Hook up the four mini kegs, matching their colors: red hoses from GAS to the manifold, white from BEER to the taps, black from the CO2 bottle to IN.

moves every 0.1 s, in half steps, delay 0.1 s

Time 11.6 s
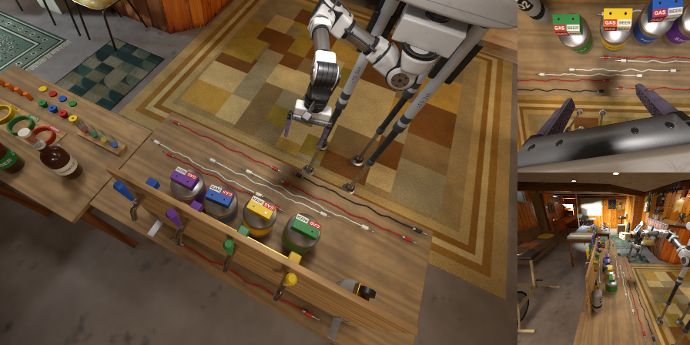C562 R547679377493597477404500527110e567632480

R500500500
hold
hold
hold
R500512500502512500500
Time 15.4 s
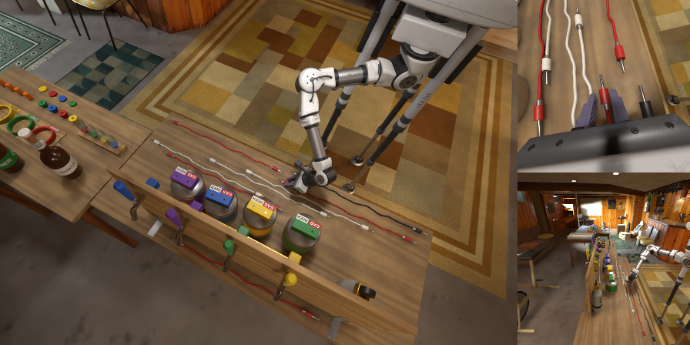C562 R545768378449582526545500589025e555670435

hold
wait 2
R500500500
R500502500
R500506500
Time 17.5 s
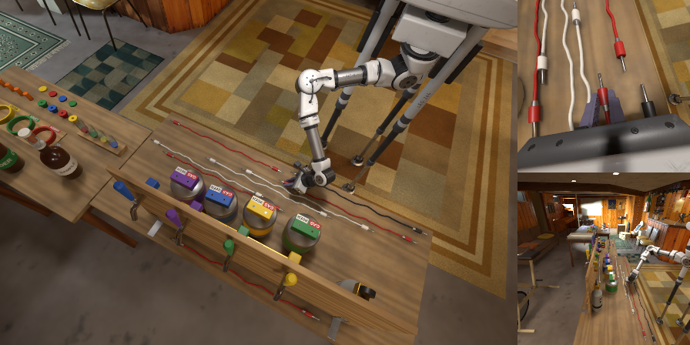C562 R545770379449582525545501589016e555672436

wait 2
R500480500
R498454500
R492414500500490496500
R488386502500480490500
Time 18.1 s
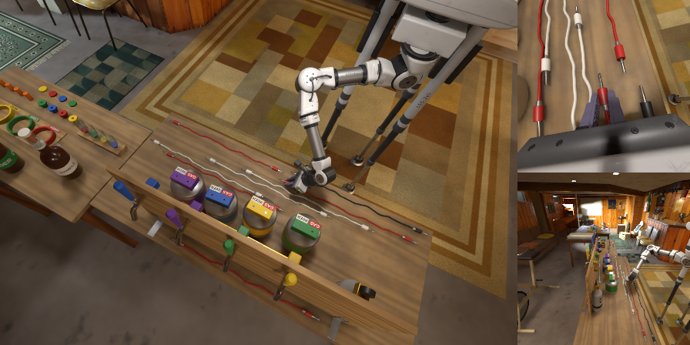C562 R545766378449582525545501589016e555669437

R482370503501464486500
R476370501501454484500
R466372495501446484500
R459374482499444484500
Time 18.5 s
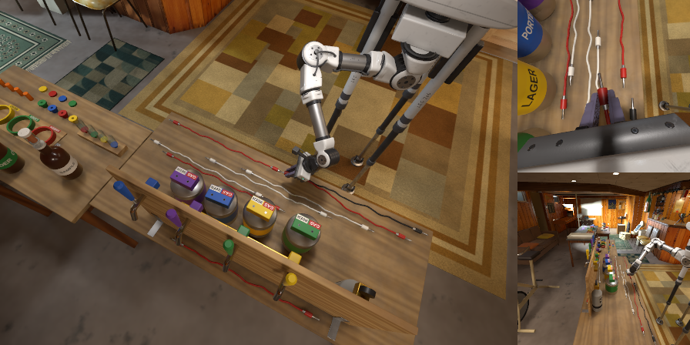C562 R542742379451586514524498597016e555650449

R451378472498442488500
R446384460496440492500
R438400441496438496500
R431418423494434498500
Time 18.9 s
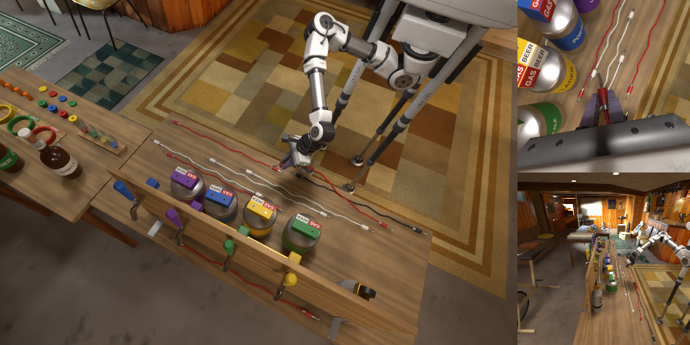C562 R532715372458590492479499598016e561634463

R426444405494434500500
R424466393492436504500
R427484383490438508500
R429498381490442512500
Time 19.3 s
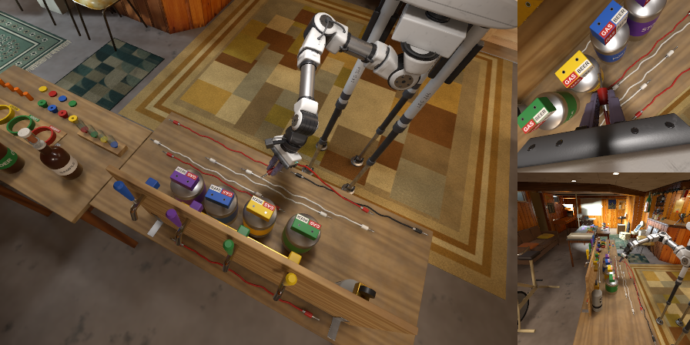C562 R517704353466589471439503579016e557640456

R433504381489446514500
R436510387491452514500
R446518404494466512500
R457526422496480508500
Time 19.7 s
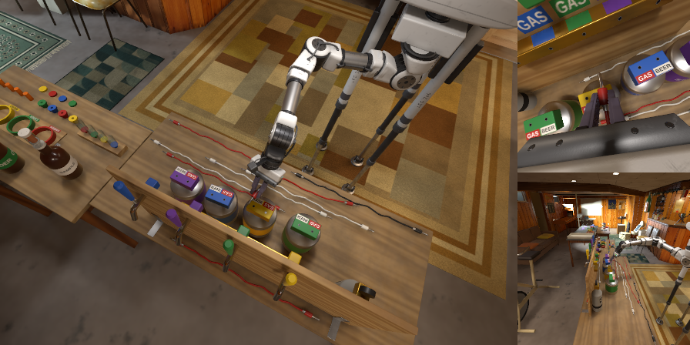C562 R505704332472585455417502556016e555649443

R472526447
R483520467
R493512486
hold
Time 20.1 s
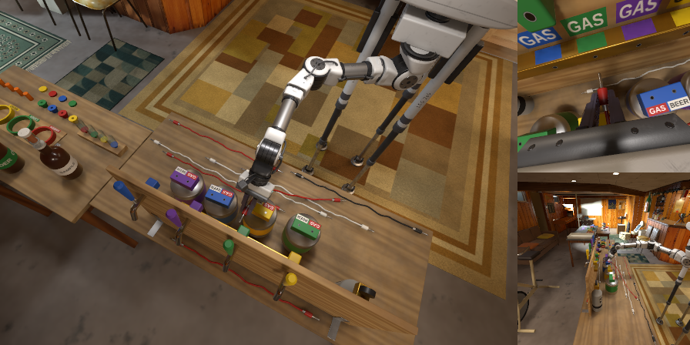C562 R498708320473583450412501548016e556656430

hold
hold
hold
R496494490500498502500
R493488482500496502500
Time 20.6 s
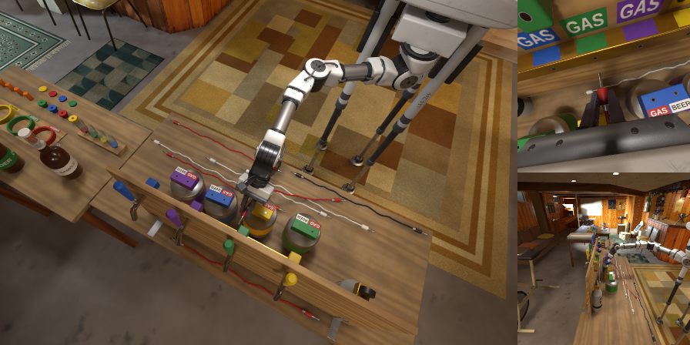C562 R498708320473583451413500548016e556657429

R491488480500496502500
R491496486
R491500486
R491500482
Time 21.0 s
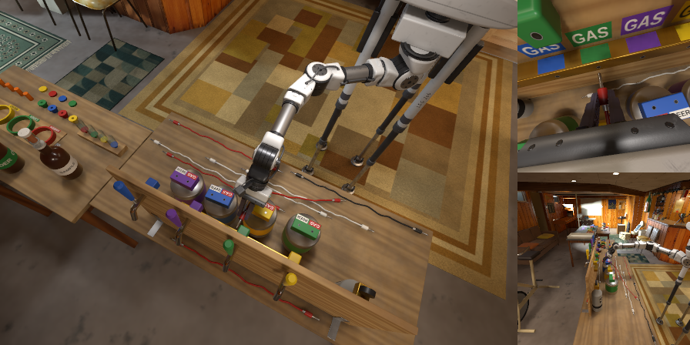C562 R496706316473582450412499547016e557657424

R489500478
R487500475
R487500473
R487502473
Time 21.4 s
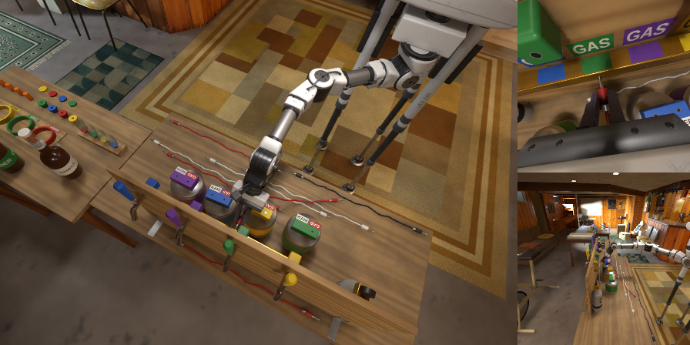C562 R494706312473583450411500547016e559658417

R485502467496500502500
R481504463492500504500
R483504467492500506500
R483506465
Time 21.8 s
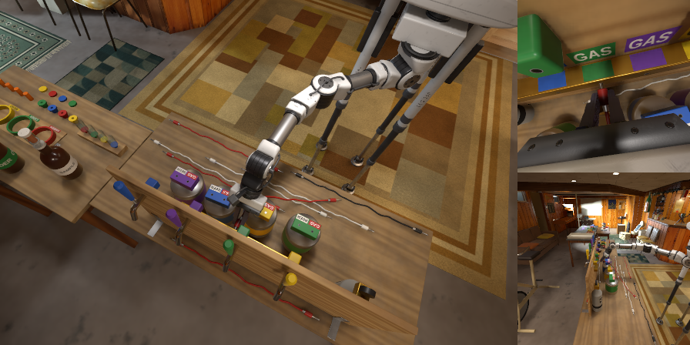C562 R492706309474582449411500546016e561660411

R485506467
hold
R493506482494500504500
hold
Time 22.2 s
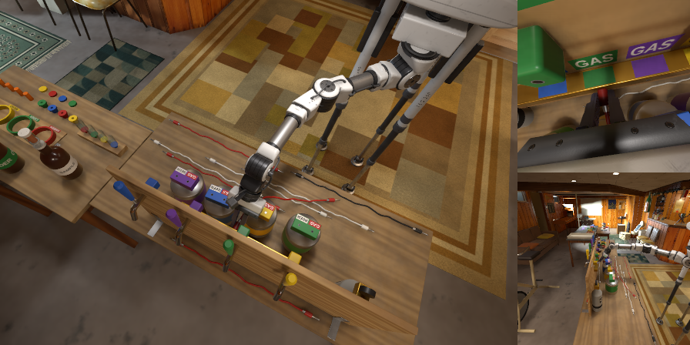C562 R491706307473581449411499546016e562660409

hold
hold
R498504494498500500500
R504504504502500498500
R504504506
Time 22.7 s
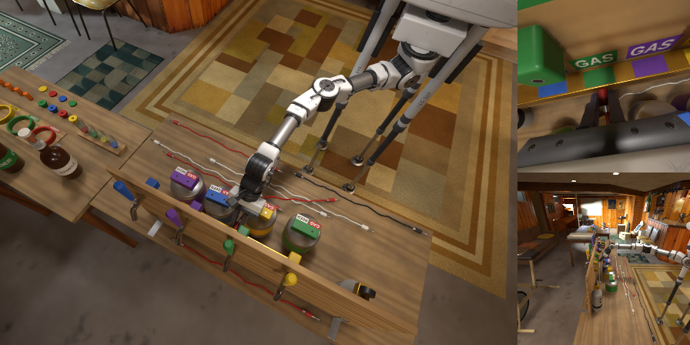C562 R491706307473581449411499546016e562660409

R504504504502500498512
hold
hold
hold
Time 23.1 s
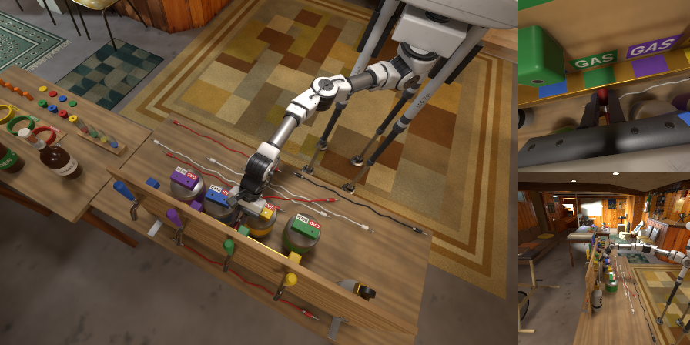C562 R491706307473581449411500547017e561660410

hold
hold
R502496502
R504480506500500502500
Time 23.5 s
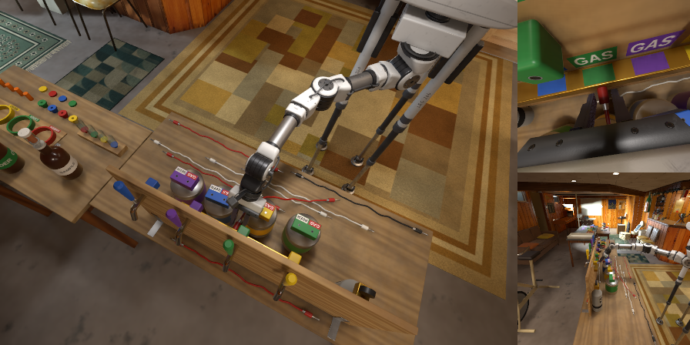C562 R492706308473582449411500546028e561659411

R507460514
R517442535500500500500
R530438555504498498500
R545448584508496496500
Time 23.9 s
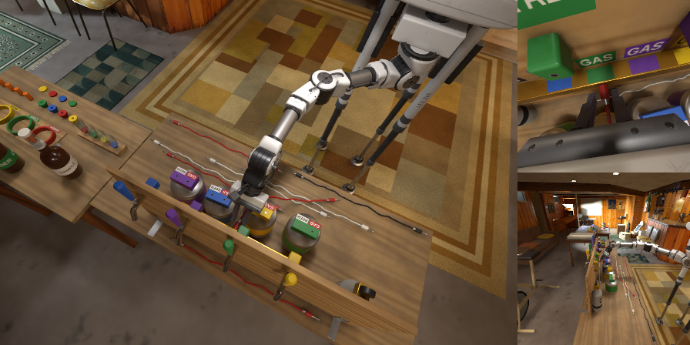C562 R494700311473582449411499546028e559655416

R564464599510494496500
R584474597512492494500
R605478580512492494500
R620478561514492495500
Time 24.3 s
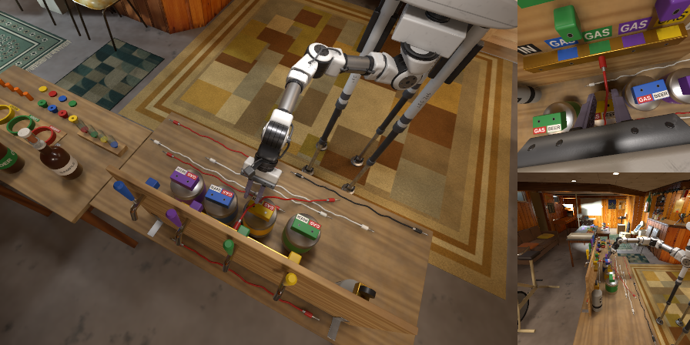C562 R506692329476585454410498543028e556646439

R628480547514492495500
R633478537512492492500
R633480533512492492500
R633480533512492492500e511472522
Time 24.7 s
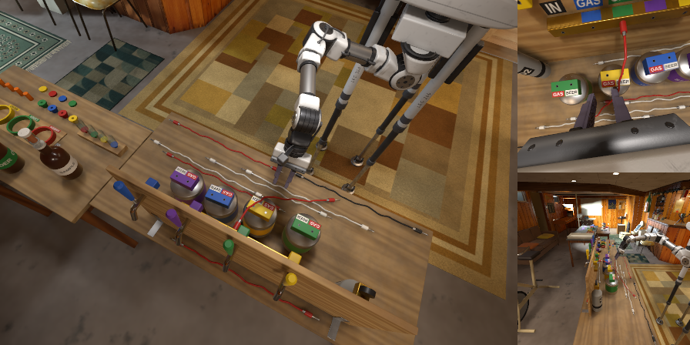C562 R530688339481590460408497538028e558636451

R633480531512490494500e503494516
R633478531512490494500e504492510
R633480531512492494500e502496502
R633478533512492492500e500500494
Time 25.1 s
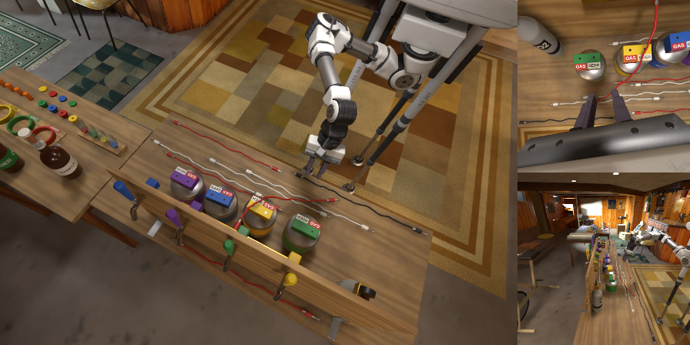C562 R556684346486593467405497532028e560632455

R629480531512492492500e500496488
R609482526510492494500
R591486522508494494500e499496482
R565490515506496496500e493514482
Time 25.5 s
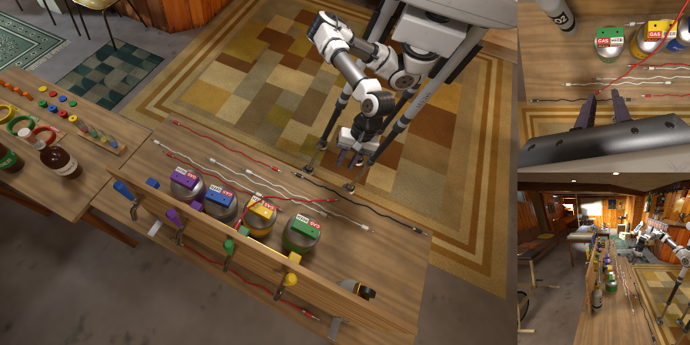C562 R583680353491596475404498527028e560630453

R540494510504498496500e491520484
R518498505e494514492
hold
hold
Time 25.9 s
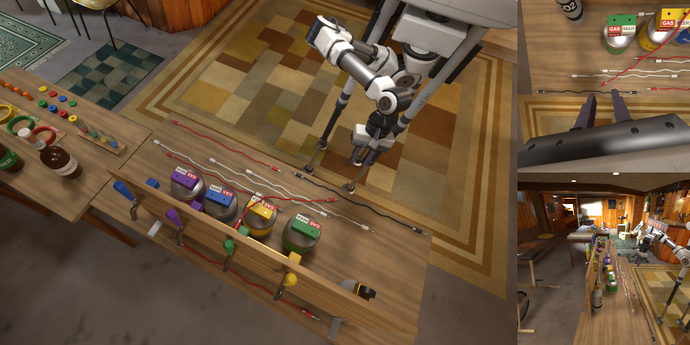C562 R590679355493597477403500526028e559633451

hold
hold
R502514500502488500500
R502528500504474500500
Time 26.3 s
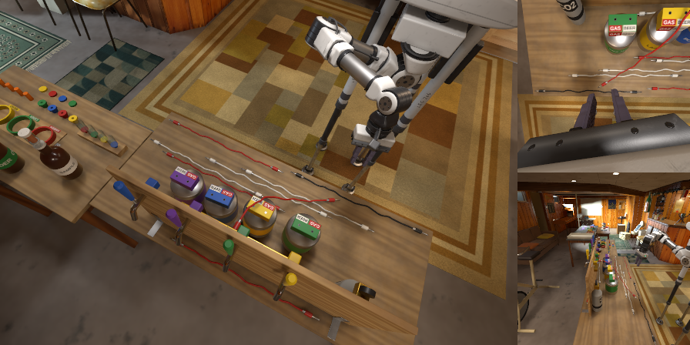C562 R590679354494597477403500525028e559633451

R504552502508454500500
R504568502510438500500
R504578504510426498500
R504580502508424496500
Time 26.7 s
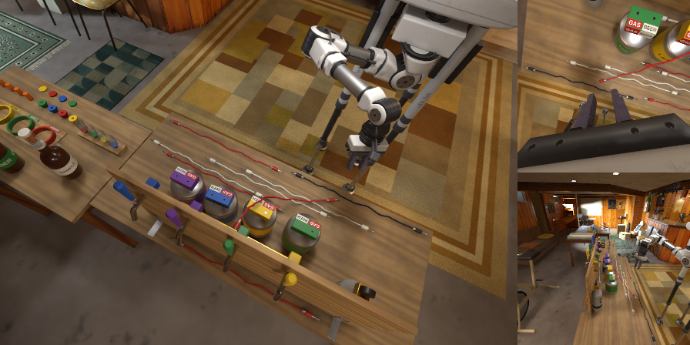C562 R591690355501598481400499491028e557640450

R506580504506424494500
R506580504504422494500
R506580504500422494500
R506580502498424492500
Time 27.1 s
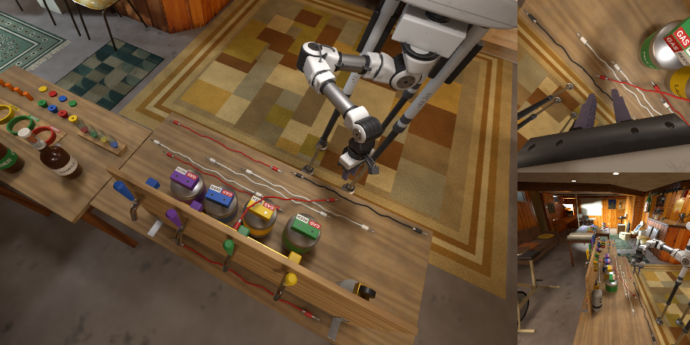C562 R592706356513599489419504442028e554654448

R506580502496424490500
R504580504494424490500
R506582504492424488500e504572494
R504586504491426486500
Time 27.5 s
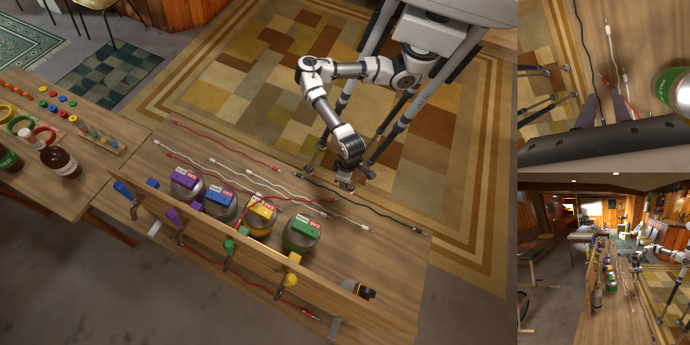C562 R593722356524597495459506409028e554667446

R502596504491432486500
R498604506490442488500
R496596508492464492500
R494580506496484498500
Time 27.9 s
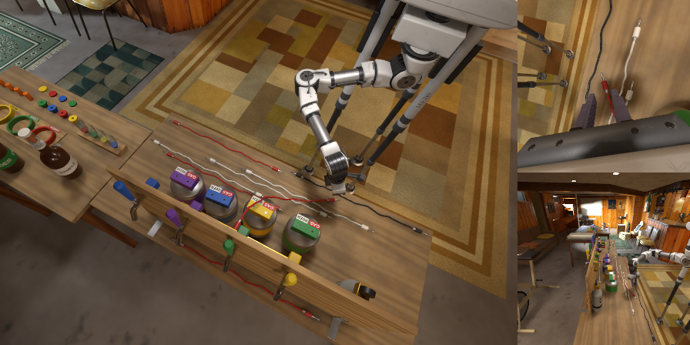C562 R593743357534594502504501400028e556683445

R494554506
R496536502
R496516502
hold
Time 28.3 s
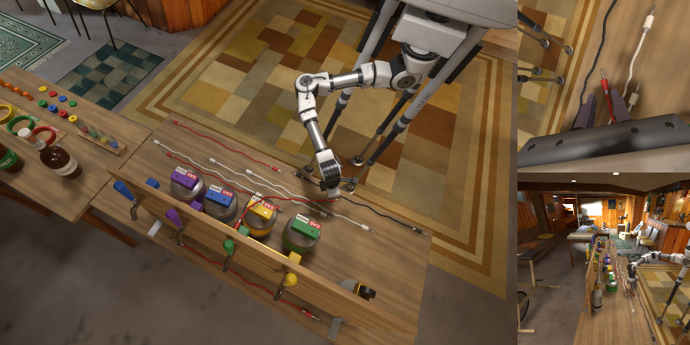C562 R592752358534594502506500400028e557687445

hold
hold
hold
R504516500500498494500
R506532500500496488500
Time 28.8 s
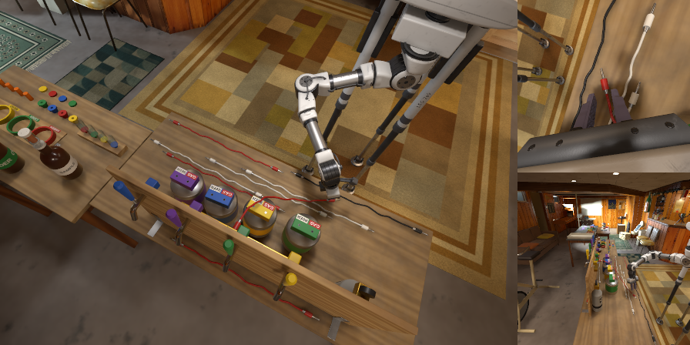C562 R592752358535594502506500400028e558687445

R510552500501496484500
R510560500501496482500
R512558500501496484500e518546495
R510548500500496490500e516538495
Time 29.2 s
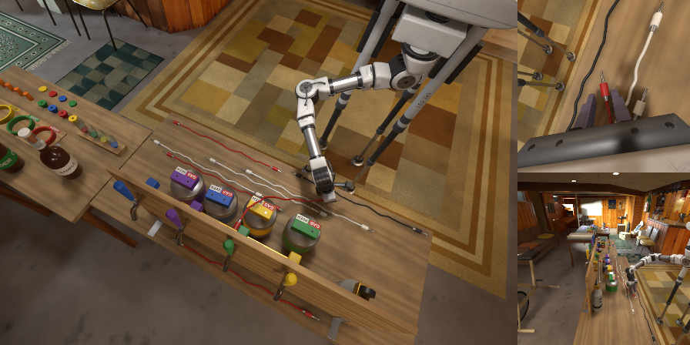C562 R593762358544589504508500400028e559693445

R510540500500498496500
R508534502
R506524500
R504514500
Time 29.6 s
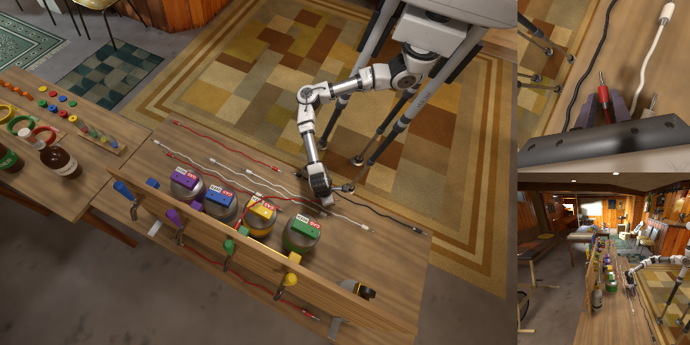C562 R595770358547588504510500400028e562700444

R504508500
R502506500500500500472
hold
hold
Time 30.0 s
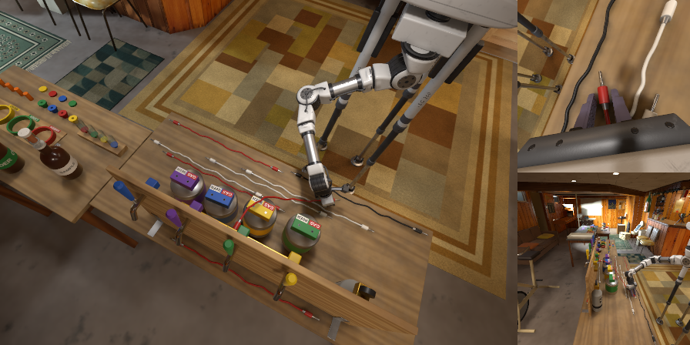C562 R595770358547588505510500400027e562700444

hold
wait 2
R502484498
R498456498498500502500
R492416496490496506500
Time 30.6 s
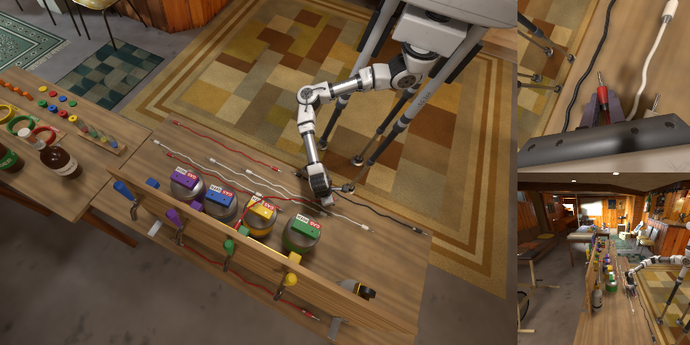C562 R596770358547588505510500400017e562699444

R488388494481490513500
R486374491467482525500e478436537
R482370487459474534500e482438545
R479370485454470540500
